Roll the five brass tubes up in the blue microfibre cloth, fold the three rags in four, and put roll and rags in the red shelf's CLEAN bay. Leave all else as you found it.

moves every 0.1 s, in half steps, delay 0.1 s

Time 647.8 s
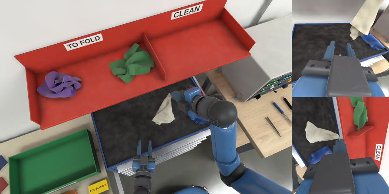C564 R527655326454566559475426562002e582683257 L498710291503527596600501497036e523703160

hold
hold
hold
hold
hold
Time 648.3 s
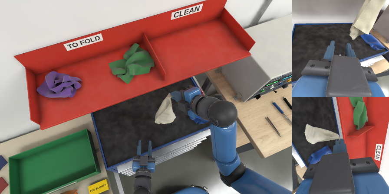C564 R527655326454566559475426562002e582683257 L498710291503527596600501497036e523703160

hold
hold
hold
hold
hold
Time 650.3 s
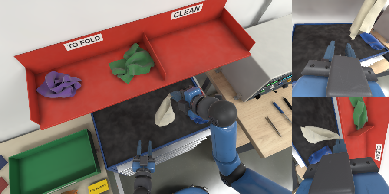C564 R527655326454566559475426562002e582683257 L498710291503527596600501497036e523703160

hold
hold
hold
hold
hold
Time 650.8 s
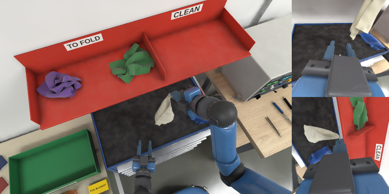C564 R527655326454566559475426562002e582683257 L498710291503527596600501497036e523703160

hold
hold
hold
hold
hold
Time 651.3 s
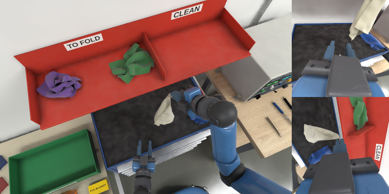C564 R527655326454566559475426562002e582683257 L498710291503527596600501497036e523703160

hold
hold
hold
hold
hold
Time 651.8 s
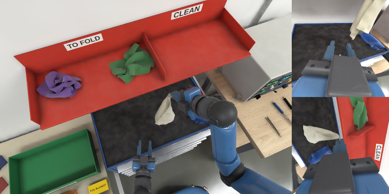C564 R527655326454566559475426562002e582683257 L498710291503527596600501497036e523703160

hold
hold
hold
hold
hold
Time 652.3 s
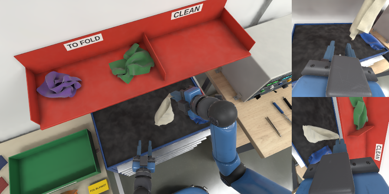C564 R527655326454566559475426562002e582683257 L498710291503527596600501497036e523703160

hold
hold
hold
hold
hold
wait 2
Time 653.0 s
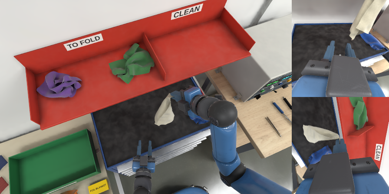C564 R527655326454566559475426562002e582683257 L498710291503527596600501497036e523703160

hold
hold
hold
hold
hold
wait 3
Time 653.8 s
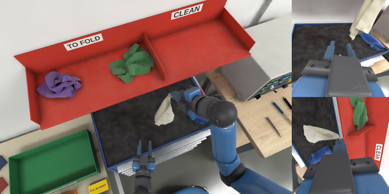C564 R527655326454566559475426562002e582683257 L498710291503527596600501497036e523703160

hold
hold
hold
hold
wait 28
L505478510500514500500
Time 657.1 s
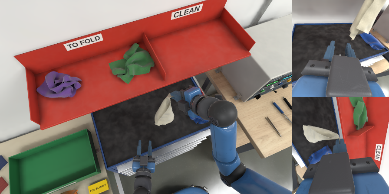C564 R527655326454566559475426562002e582683257 L498710291503527596600501497036e523703160

L510458519500528498500
L510450523500532498500
L510454521500530498500
L505472512500518500500
hold
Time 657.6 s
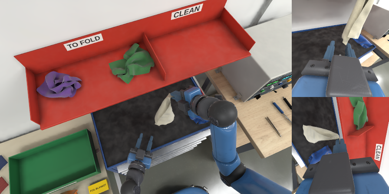C564 R527655327454566559475426562002e582683257 L500699296525527593596500474036e519704171

L502496498
hold
hold
hold
hold
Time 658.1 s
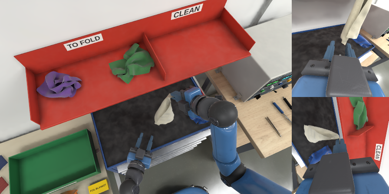C564 R527655326453566559475426562002e582683257 L500699296526527593596500473036e519704172

hold
L500500500
hold
hold
hold
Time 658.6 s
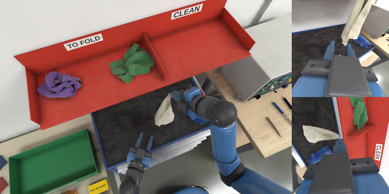C564 R527655326454566559475426562002e582683257 L500699296526527593596500473036e519704172

hold
hold
hold
hold
hold
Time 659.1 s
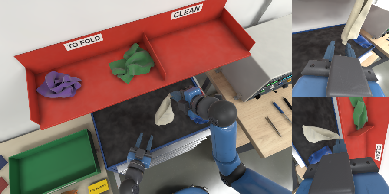C564 R527655326454566559475426562002e582683257 L500699296526527593596500473036e519704172

hold
hold
hold
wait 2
R500500500500494500500 L502500500500502500493
R498500500502488500500 L506498501500504500500
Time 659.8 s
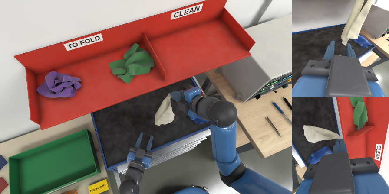C564 R527655326453566559474426562002e582683257 L500699296526527593596500473036e519704172

R494500501500484500500 L510498501500506500500
R492500501500482500500 L512498501498508500500
R494498501500480500500 L512498501498508500500
R494498499500478502500 L512498501500508500500
R494498499500480502500 L514498501500510500500
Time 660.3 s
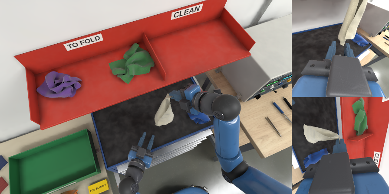C564 R525655327444566551464426557002e585682259 L503699296532528590594500467029e518704174

R494498499500480500500 L512498501500508500500
R494498499500478500500 L512498501500508500503
R494498501500480500500 L512498501498508500500
R494500501500480500500 L512498501498508500500
R494500499500480500500 L512500501500508500496
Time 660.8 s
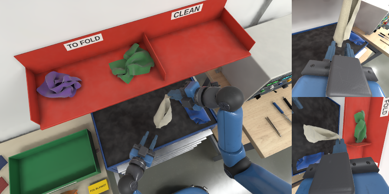C564 R523655327435565539454426549002e587681263 L507698297539529587591500459032e517704176

R496500498500480500500 L512498501500508500500
R494498499500478500500 L512496501500508502500
R494498499500478500500 L512498501500508502506
R496500498500480500500 L512498501498508500500
R496500498500480500500 L512498501498510500500
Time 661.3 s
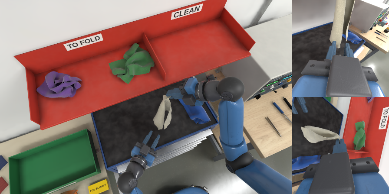C564 R522655326429566525445426538002e588678266 L510698297546529584588500452028e516704178

R496498498500480500500 L512498501500510500500
R496498498500480500500 L512498501500508500500
R496500498500480500500 L512498501500508500500
R496498498500480500500 L512498499498508500500
R496498498500480500500 L514498499498508500500
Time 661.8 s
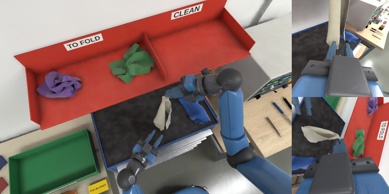C564 R520655326425566511439426527002e589675270 L513698298553530580583500445028e515703181

R496500498500480500500 L512498501500508500500
R496500498500480500500 L512498501500508500500
R498500498500484500500 L510498501500506500500
R498498500500488500500 L506498501500504500500
L504498500
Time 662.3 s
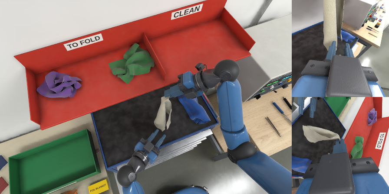C564 R519655326425566497435426516002e589671274 L516697298558530576580500440028e514703183

R500500498500498500500
hold
L500500498
hold
hold
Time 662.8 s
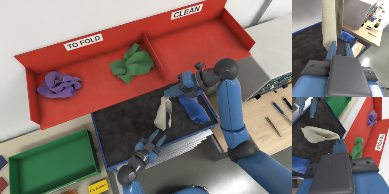C564 R519655326425566496435426515002e589670275 L517697298558530576579500439028e514703184

hold
hold
hold
hold
hold
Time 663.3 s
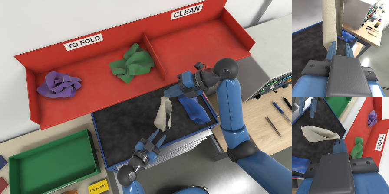C564 R519655326425566496435426515002e589671275 L517697298558530576579500439028e514703184

hold
hold
hold
hold
hold
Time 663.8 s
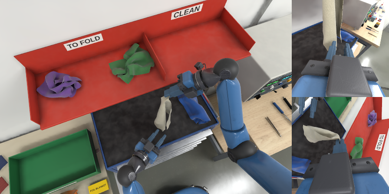C564 R519655326425566496435426515002e589671275 L517697298558530576579500439028e514703184

hold
hold
hold
hold
hold
hold
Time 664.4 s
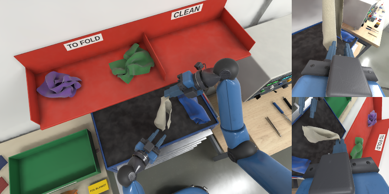C564 R519655326425566496435426515002e589671275 L517697298558530576579500439028e514703184

hold
hold
hold
hold
L507502505
L515506511
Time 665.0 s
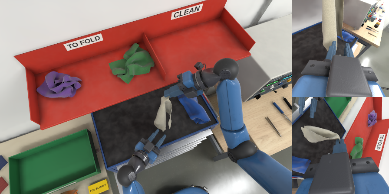C564 R519655326425566496435426515002e589671275 L517697298558530576579500439028e514703184

L524508516
L528510520
L528512522
L528512524
L524512526
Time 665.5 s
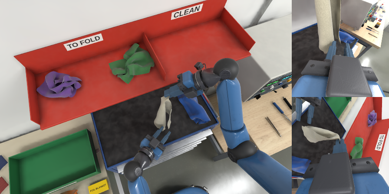C564 R519655326425566496435426515002e589671275 L523700303558530576579500439028e514703185

L520512526
L518510520
L513506515
L509502509
L502500502
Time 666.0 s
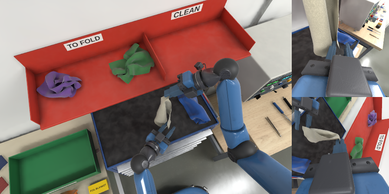C564 R519655326425566496435426515002e589671275 L528703309558530576579500439028e514702189

hold
hold
hold
hold
hold
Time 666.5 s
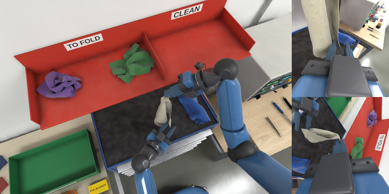C564 R519655326425566496435426515002e589671275 L529703309558530576579500439028e515702189

L500500500500502500493
hold
hold
hold
hold
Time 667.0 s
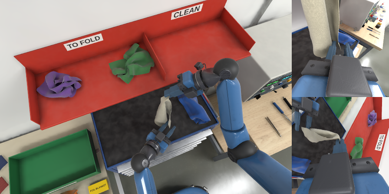C564 R519655326425566496435426515002e589671275 L529703309559530575579500438026e514702190

L500498500500500500493
hold
L500500500500500500494
hold
L502500498500500500497
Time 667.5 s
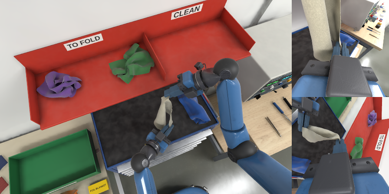C564 R519655326425566496435426515002e589671275 L529703310559530575579500438006e514702190

hold
L500498500
hold
L500500500500500500497
hold
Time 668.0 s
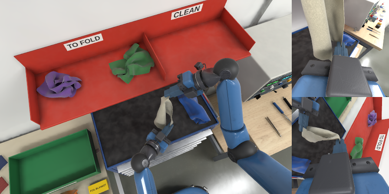C564 R519655326425566496435426515002e589671275 L529703310559530575579500438002e514702190

hold
hold
hold
hold
hold
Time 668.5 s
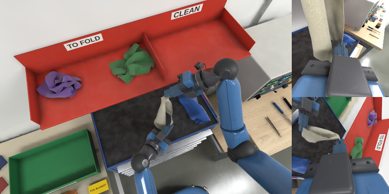C564 R519655326425566496435426515002e589671275 L529703310559530575579500438002e514702190

hold
hold
hold
hold
hold
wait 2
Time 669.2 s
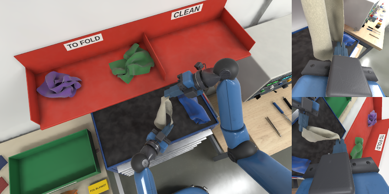C564 R519655326425566496435426515002e589671275 L529703310559530575579500438002e514702190

hold
hold
hold
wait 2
R497496494500504500500 L487494491501498506500
R495492488500508500500 L472488482499498512500
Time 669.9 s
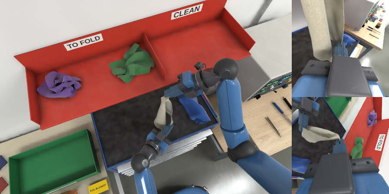C564 R519655326425566496435426515002e589671275 L529703310559530575579500438002e514702190

R492488483500510502500 L459484472499500516500
R492486481500512502500 L451480466500500518500
R490486479500514500500 L449478464500500520500
R490488479500516500500 L449478466500500522500
R490490479500516500500 L447478467500500522500
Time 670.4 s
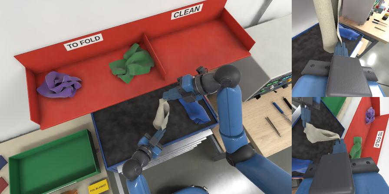C564 R517652322424565504437425522002e587673271 L517699302553539576579512439002e513702187

R490492479500514500500 L447478467500500522500
R488494477500514500500 L447478469500498522500
R488496475500516502500 L445478469500498522500
R488498475500516502500 L445478467500500522500
R488502475500516500500 L445480467500500522500
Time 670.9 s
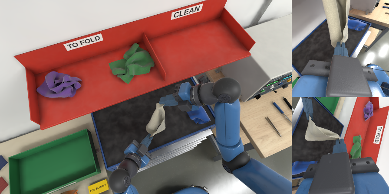C564 R514651315425564516442425531002e584677266 L502693293542549576575528440002e511702186

R488506473500518500500 L445482467500500524500
R485508471500518500500 L445482467498498524500
R485512471500516500500 L445484467498498524500
R485516471502518502500 L443486467500500524500
R485520469500518502500 L443486467500500524500
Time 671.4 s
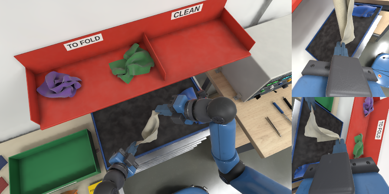C564 R510652308428564528448425540002e581681257 L487688283529558576567544440002e507702187

R483524467500518500500 L443488467500498526500
R481528466500518500500 L443490469500498526500
R481530466500518502500 L445490469498500526500
R481532466500518502500 L445492469498500526500
R479536466500518500500 L447494471500498524500
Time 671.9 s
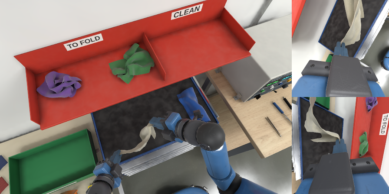C564 R505660299434563540457424548002e580688245 L471684274514564576555559440002e503701187

R479540464500518500500 L447494471500498524500
R479542464500518500500 L447494471500498526500
R477540464500518502500 L449494472500498526500
R477542462500518502500 L451494472498500526500
R477544462500518500500 L452494474498500524500
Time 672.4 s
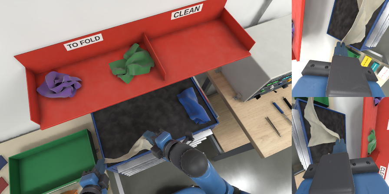C564 R499671289441563551466424555002e581693233 L456683266498565576540570441002e501701185

R477542464500518500500 L454494476500498524500
R479534470500514502500 L462496479502498520500
R484524477500510502500 L474496484499500514500
R493514487 L487498493499500508500
hold
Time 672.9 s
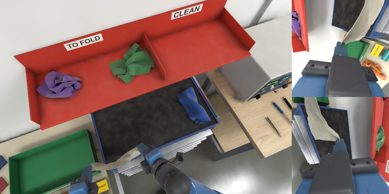C564 R493681280449562559475423559002e582695224 L445682259485564576525576441002e500701184

hold
hold
hold
hold
hold
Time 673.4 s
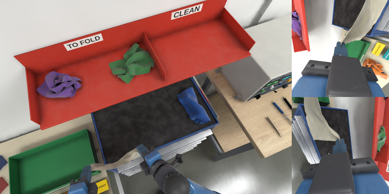C564 R493682280449562559476423559002e582695224 L444682260484564575524577440002e500701183

hold
hold
hold
hold
hold
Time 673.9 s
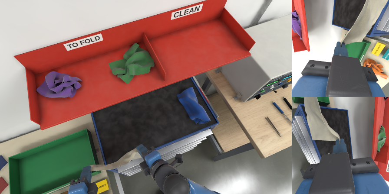C564 R493682280449562559476423559002e582695224 L444682259484564575524577441002e500701183

hold
hold
hold
hold
hold
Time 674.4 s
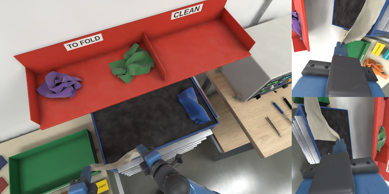C564 R493682280449562559476423559002e582695224 L444682259484564575524577441002e500701183

hold
hold
hold
hold
hold
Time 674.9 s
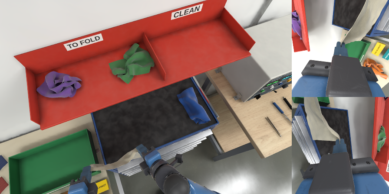C564 R493682280449562559476423559002e582695224 L444682259484564575524577441002e500701183

hold
hold
hold
hold
hold
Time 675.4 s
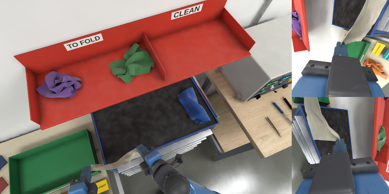C564 R493682280449562559476423559002e582695224 L444682259484564575524577441002e500701183

hold
hold
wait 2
R504502496 L501502494
R505504490 L505504488
R506508481498500498500 L509508483
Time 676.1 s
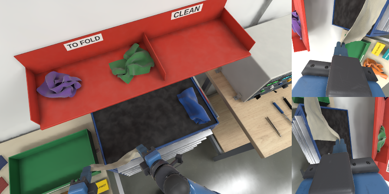C564 R493682279449562559476423559002e582695224 L444682259484564575524577440002e500701183

R510510479 L510510479498500498500
R510510479498502498500 L510510477
R510512477 L510510479498500498500
R508514479498500498500 L508512481496500498500
R509516483496500498500 L508516481
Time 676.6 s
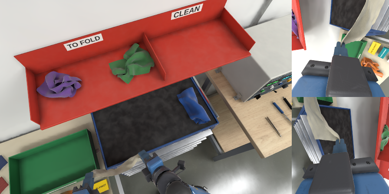C564 R496685274450564559475425561002e585697221 L447685254485565575525576440002e504702180

R505520488496500498500 L507522485496500498500
R503526492496500498500 L503526492494500499500
R503530494494500499500 L502530496494500499500
R502530496494500499500 L502530498496500498500
R500528500494500497500 L502528500494500499500
